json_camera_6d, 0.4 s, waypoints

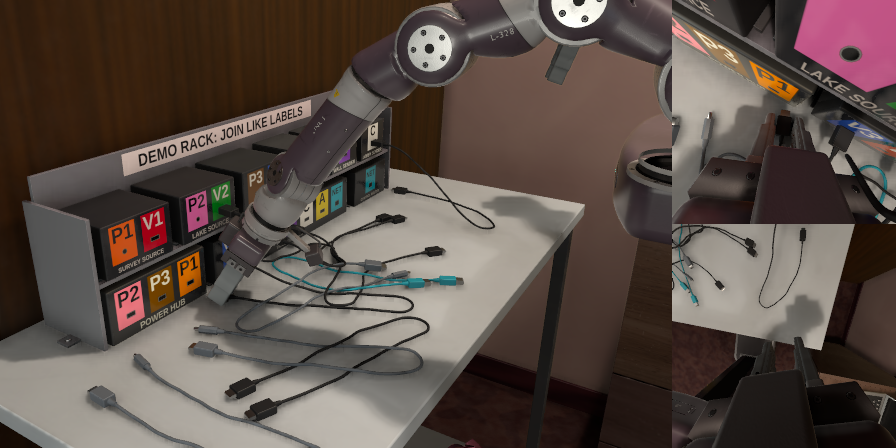R 416 -282 1226, -29 87 40, 20 -36 91, 29. L -175 101 1004, -52 74 42, 21 -37 91, 26. Base. Camera 490, 1 -93 -38
{"right": {"position": [0.416, -0.282, 1.226], "rotation": [-0.936, -0.346, 0.066, 0.197, -0.360, 0.912], "gripper": 0.029}, "left": {"position": [-0.175, 0.101, 1.004], "rotation": [-0.825, -0.565, -0.037, 0.211, -0.367, 0.906], "gripper": 0.026}, "base": [0.000, 0.000, 0.000]}

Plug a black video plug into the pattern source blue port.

{"right": {"position": [0.415, -0.282, 1.226], "rotation": [-0.935, -0.348, 0.068, 0.200, -0.361, 0.911], "gripper": 0.029}, "left": {"position": [-0.171, 0.106, 1.004], "rotation": [-0.824, -0.565, -0.033, 0.215, -0.366, 0.906], "gripper": 0.026}, "base": [0.000, 0.000, 0.000]}
